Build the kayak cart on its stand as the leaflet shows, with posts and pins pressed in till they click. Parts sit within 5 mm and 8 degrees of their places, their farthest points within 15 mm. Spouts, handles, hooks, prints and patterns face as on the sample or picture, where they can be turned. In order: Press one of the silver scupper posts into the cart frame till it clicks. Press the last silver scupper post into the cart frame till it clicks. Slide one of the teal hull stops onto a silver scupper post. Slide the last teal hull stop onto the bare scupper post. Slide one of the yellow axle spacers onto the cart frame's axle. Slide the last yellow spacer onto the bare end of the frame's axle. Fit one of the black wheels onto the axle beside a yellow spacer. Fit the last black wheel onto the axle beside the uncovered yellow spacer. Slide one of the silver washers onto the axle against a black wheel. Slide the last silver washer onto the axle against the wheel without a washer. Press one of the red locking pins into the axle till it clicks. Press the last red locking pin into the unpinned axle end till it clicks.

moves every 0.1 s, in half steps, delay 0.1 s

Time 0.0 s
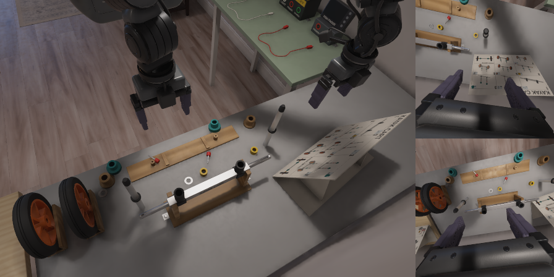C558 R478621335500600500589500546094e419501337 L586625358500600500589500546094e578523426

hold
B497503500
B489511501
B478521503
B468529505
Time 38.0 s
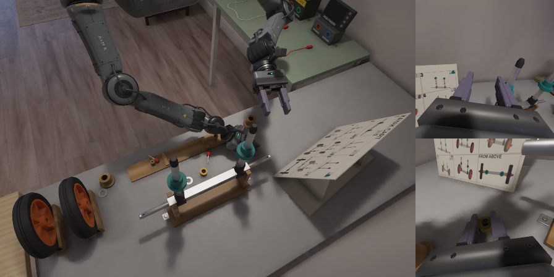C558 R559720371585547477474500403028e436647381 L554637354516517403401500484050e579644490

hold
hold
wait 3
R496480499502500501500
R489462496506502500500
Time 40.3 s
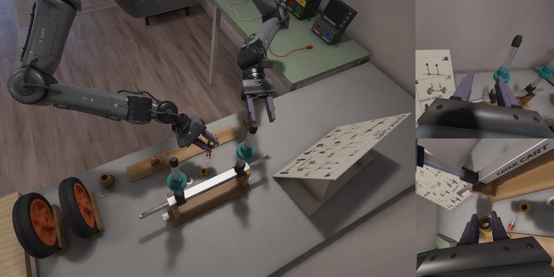C558 R508687354574566485434566464028e381630366 L543653355514529405401500486050e574649488

R427480449531520502500 L439586506520504503500
R426482445531520502500 L439586506518504502500
R425484442528522503500 L437586506519504500500
R424484438528522503500e460456501 L437584506521504501500
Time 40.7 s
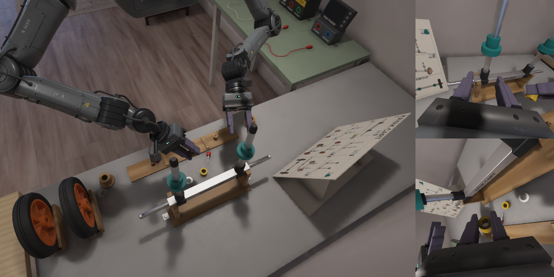C558 R491683342570570490429570491028e370621366 L529672356510543410401501489050e566655484

R425488436528522503500 L437584506520504503500
R427492437530522504500 L437586506520504503500e455526484
R430498440530522506500 L438586508520504503500
R432500440528522505500 L438584508520504503500
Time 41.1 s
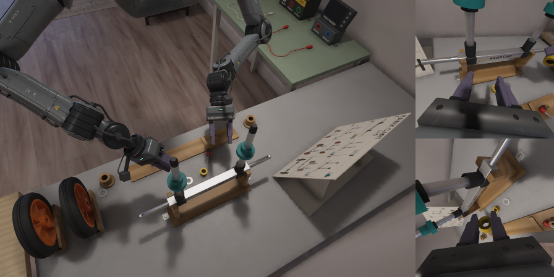C558 R477681330567574494428567516028e365615367 L517689357507555417400501492050e559659481

R438504441526524505500 L444580502518502502500
R442508440525524507500 L450576498516502501500
R446514441527524507500 L465560490512502502500
R451518441526526509500 L482544485506502500500
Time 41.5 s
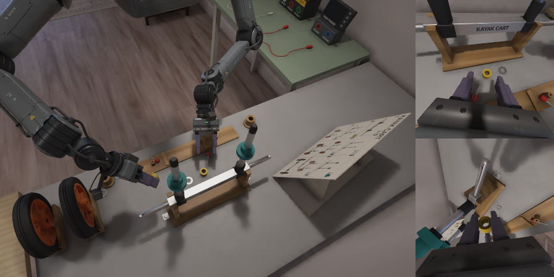C558 R462683315563578498431557545028e365612366 L504708357505566425400500494050e548663475

R456524443525526508500 L493528485
R459528446525526508500 L498516489502502501500
R463532447522524510500 L500508494
R470530452520524509500
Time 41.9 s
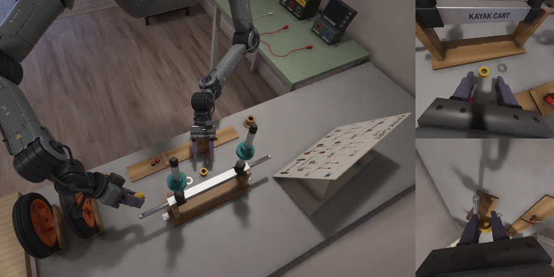C558 R453688304558581501438544565028e370613363 L503712355504567426400500495050e546663473

R476528458518522508500
R478524465514518507500
R485520469513516506500
R488520473513516506500
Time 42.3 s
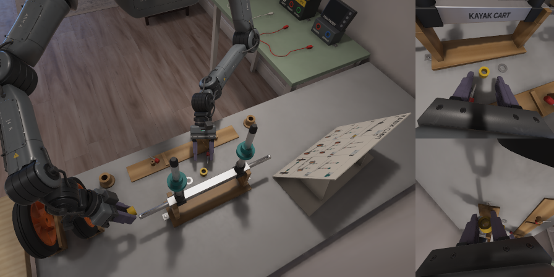C558 R448694294554584504448530580028e383614357 L503712354504567426400500495050e546663473

R495518477511514506500
R501516485509512505500
R508510494505508504500
R513506500503504503500
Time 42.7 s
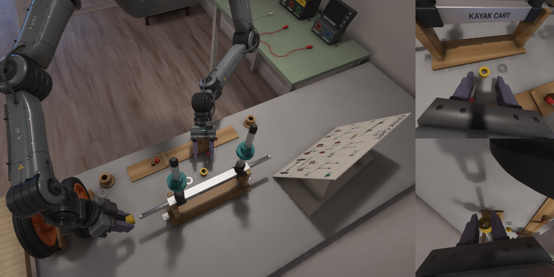C558 R448698291551586505455522586028e392614354 L504712354504567426400500495050e546663473

hold
R504500501
hold
hold
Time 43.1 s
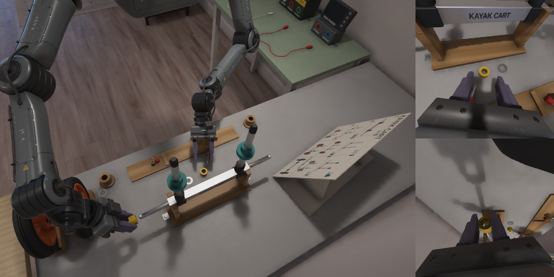C558 R449698291550586505455521587028e393614354 L503712354504567426400500495050e546663473

R505502504500502500500 L502512488e487504494
R512500508 L503524473
R512500508 L501528466
R513498505 L504528465
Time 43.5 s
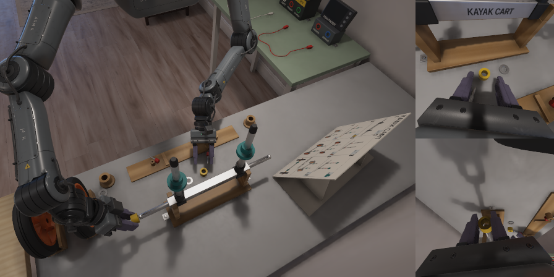C558 R451698292550586505456521587028e392614355 L504716351504567426400500495050e544664471

R513500506 L502526471500498500500
R511500506 L501522479
R509500505 L500516483
L502510488
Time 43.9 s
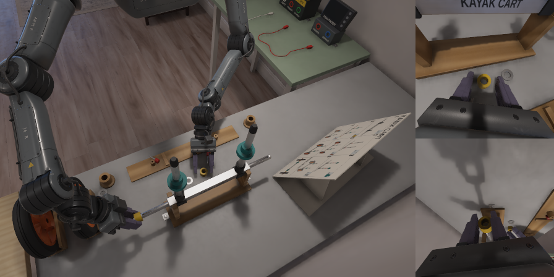C558 R453698293550586505456521587028e391615355 L504721345505567426400500494050e540663465

L500504494
hold
hold
L500500500500500500460
L500500500500500500460
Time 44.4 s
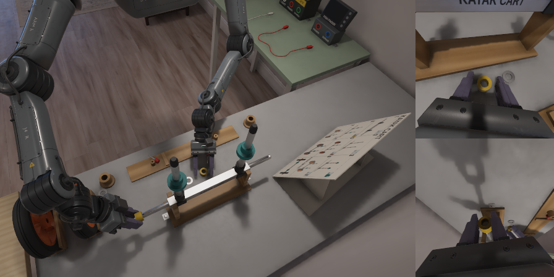C558 R453698294550586505456521587028e391615355 L504722344504567426400500494050e539663464

L500500500500500500460
hold
L500500500500500500466
hold
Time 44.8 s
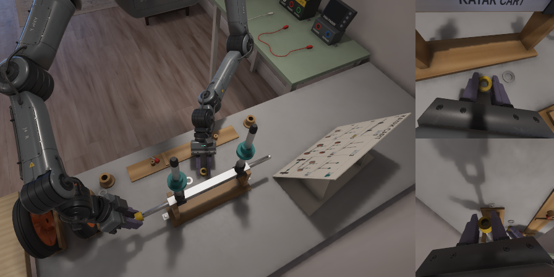C558 R453698294550586505456521587028e391615355 L504722343504567426400500494029e539663464

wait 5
R522500510
R543500521
R559500531
R561500532
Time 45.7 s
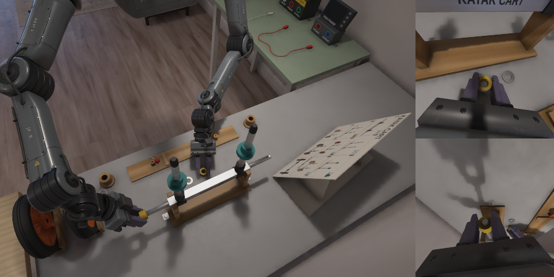C558 R459698297550586505456521587028e391617356 L504722343504567426400500494029e539663464

R554500527
R542500521
R527500514
R518500510
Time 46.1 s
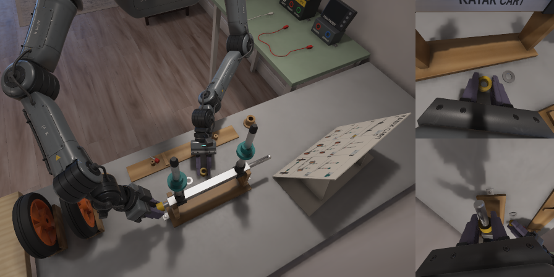C558 R470698302550586505456521587028e393619356 L504722344504567426400500494029e539663464

R511500506
hold
hold
hold
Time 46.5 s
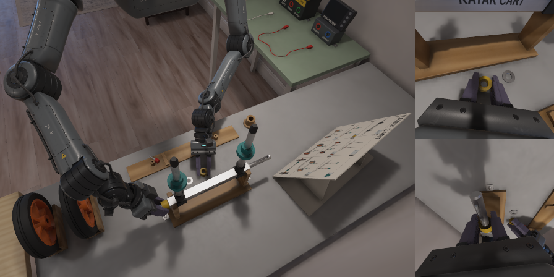C558 R472698303550586505456521587028e394620356 L504722343504567426400500494029e539663464

R498500499500500500516
hold
hold
hold
hold
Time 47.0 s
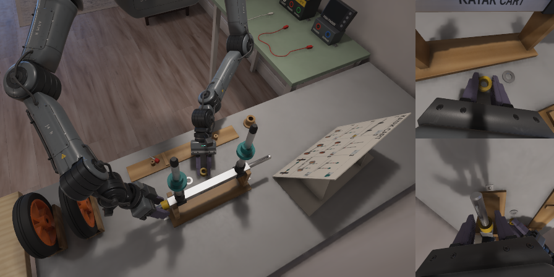C558 R472698303550586505456521587044e394619356 L504722343504567426400500494029e539663464

hold
R496492501 L501490503499500502500
R489480501 L505470504497498503500
R484470499 L515460512494494511500
R480466497 L528462524491490520500
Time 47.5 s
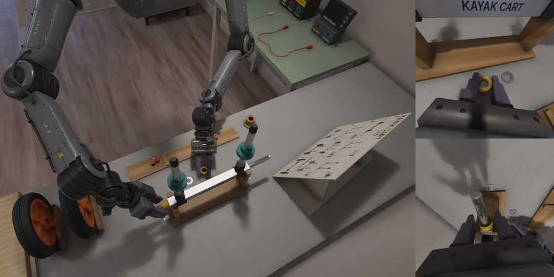C558 R471696303550586505456521587044e392619357 L505719344504566425400499494029e540663465

R484472499 L540470533486486527500e521510567
R489480501 L545478537485486531500e518510572
R494488500 L543482536485486531500
L544484532485486531500
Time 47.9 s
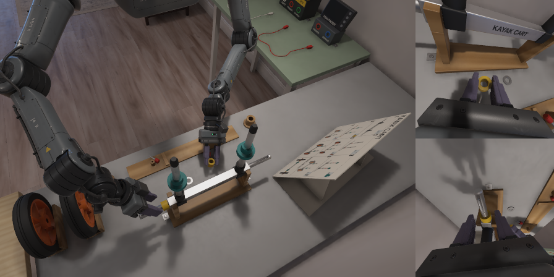C558 R467690303550586505456521587044e388616357 L514711352498559419404476484029e546665482

L545486528487486531500
L545486528488488534500
L544486526488490534500
L545486524488490534500
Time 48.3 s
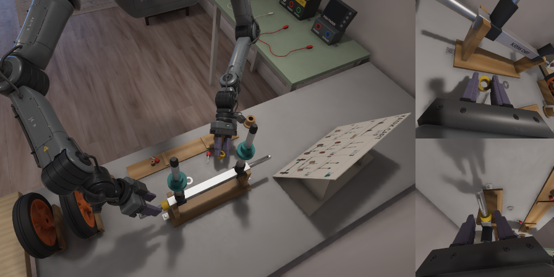C558 R467689303550586505456521587044e388616356 L522708357494551414414454479029e549664491

L545486522488490534500
L545488522490492535500
L547488518490492535500
L548486514490494535500
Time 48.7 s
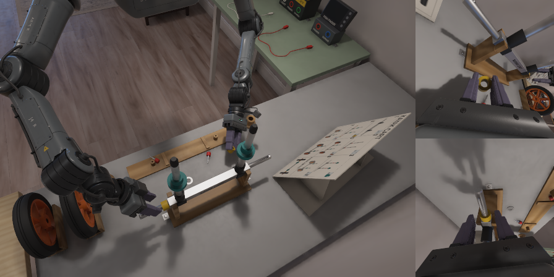C558 R467690303550586505456521587044e388616356 L533705363488540409433429478029e554662501

L551486511492494535500
L555488506492494535500
L559486499492496535500
L563486490491496537500
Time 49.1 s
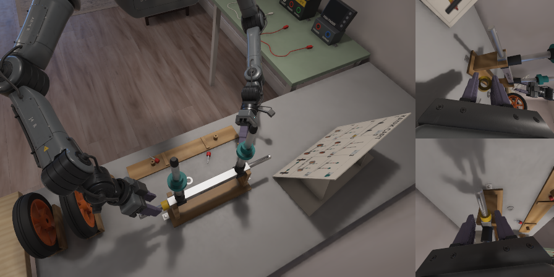C558 R467690303550586505456521587044e388616356 L545702365483529406456412481029e557660503

L570484482491498537500
L572484474492498535500
L572484468493498533500
L566484463493500532500
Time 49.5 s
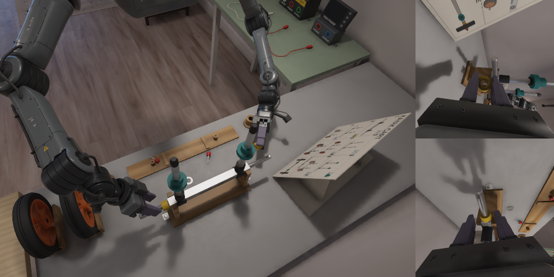C558 R467690303550586505456521587044e388616356 L559699362478519404479403486029e560659498

L552486465495500528500
L536488468496500524500
L514494473497500516500
L496496480497500508500
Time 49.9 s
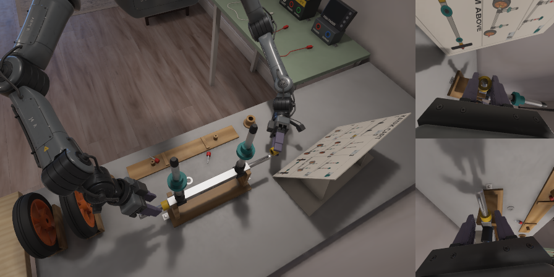C558 R467690303550586505456521587044e388616356 L571696353475509404502400490029e562658485

L491500489
L495502496
L498500499502500501500
hold
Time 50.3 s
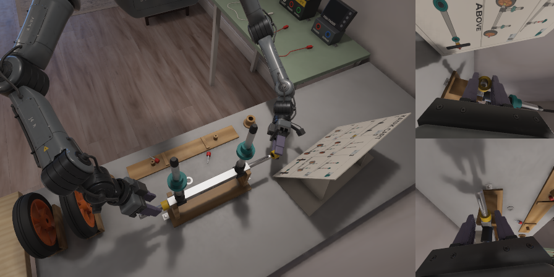C558 R467690303550586505456521587044e388616356 L570696351474507404505400491029e562658484

L502500501500500500500
L498500499
L491500495
L486502493
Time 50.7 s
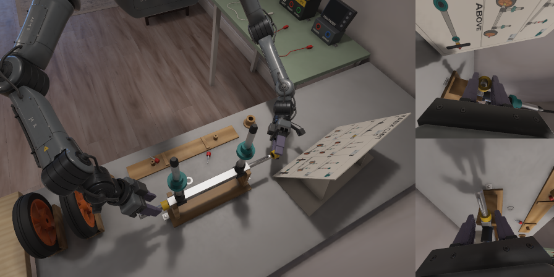C558 R467690303550586505456521587044e388616356 L569695351474508404505401491029e561658484

L486500493
L487500494
L489500494
L491500495
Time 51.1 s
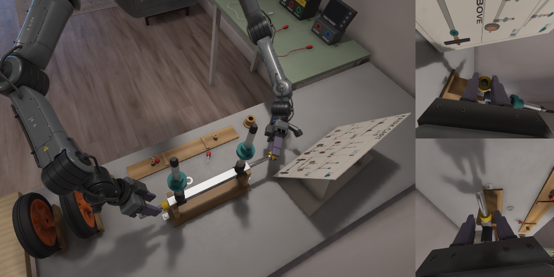C558 R467690303550586505456521587044e388616356 L567696349474508404505401491029e560658483

hold
hold
L500500500
hold
L489500494
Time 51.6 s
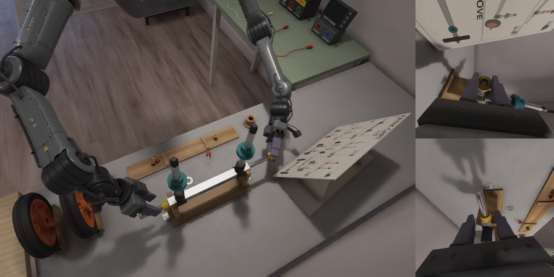C558 R467690303550586505456521587044e388616356 L565696349474508404505401491029e560659483

L467500484
L448500474
L437500468e465514477
L441500469e465514477
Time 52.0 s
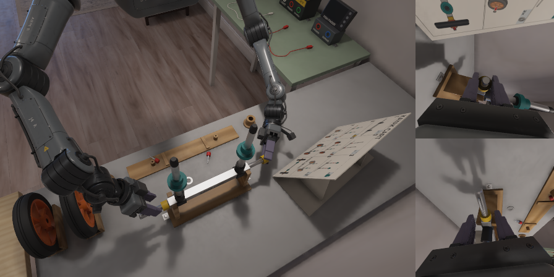C558 R467689303550586505456521587044e388616356 L555695344474508404505401491029e555661480

L453500475
L465500484
L476500490
L486500493
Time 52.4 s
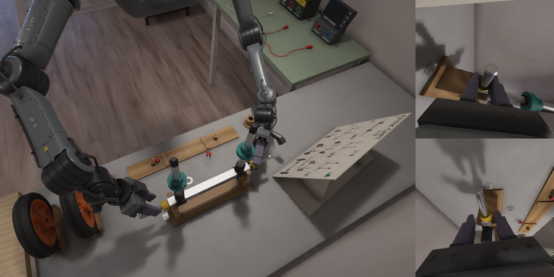C558 R467690303550586505456521587044e388616356 L548695340475508404505401491029e551662477

L494502498500502500500
hold
hold
hold
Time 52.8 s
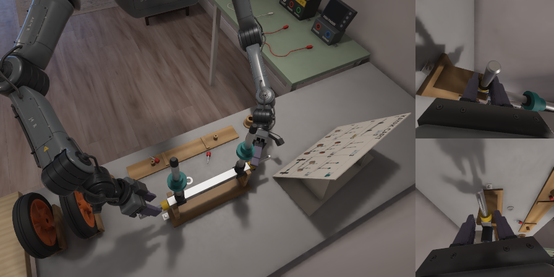C558 R467690303550586505456521587044e388616356 L546696339474507404505401491029e550662476

hold
L502500501500500500515
hold
hold
L500500500
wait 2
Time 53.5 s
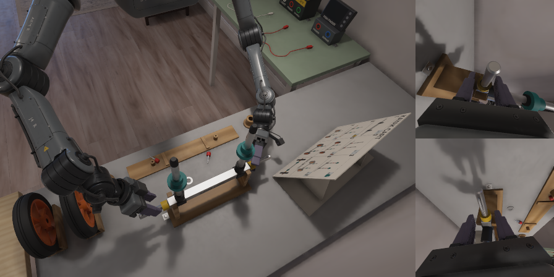C558 R467690303550586505456521587044e388616356 L547696339474507404505401491044e551662476

R497500501 L499500502
R487496506496496501500 L504498518
R472492514491492501500 L510498537
R450490527487486500500 L512498551
R434488537483482500500 L510496558502500501500
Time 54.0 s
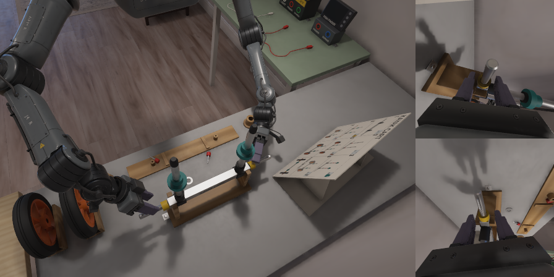C558 R464689304550587503453524585044e383616358 L548695343474508404505401491044e551663481

R424492543480480504500e405470537 L489500568511502498500
R419500550478478507500e410466541 L468506576519504494500
R418506552480476508500 L462506567519504494500
R419510550482476509500 L467504552516502495500
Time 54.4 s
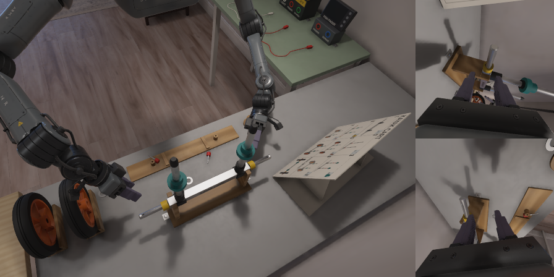C558 R448687313547588497440534573044e363610366 L546695358473516405502402483044e553662496

R425508546482478509500 L477502535513502498500
R433508542482480509500 L486502521509502499500
R446508534487484506500 L495502509
R460504524490488503500
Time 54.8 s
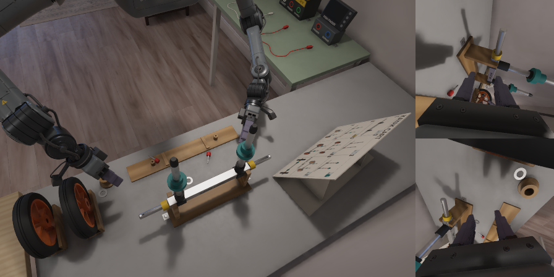C558 R431689324542591492427539556044e349602375 L540696367472526408500404473044e554661505

R474502514493492502500
R487502508495496502500
hold
R500500500
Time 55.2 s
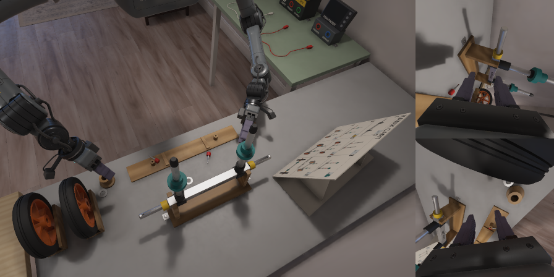C558 R425690328540591490422540548044e344598380 L540696367472527408499404472044e554661505

hold
hold
B501504500
B501515501
B501531503
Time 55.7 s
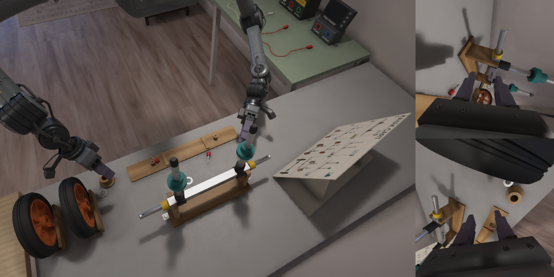C558 R425690328540591490422540548044e345598380 L540696367472526408500404473044e555661505

B501544504
R507504505 B502552504
B502553504
B502547504
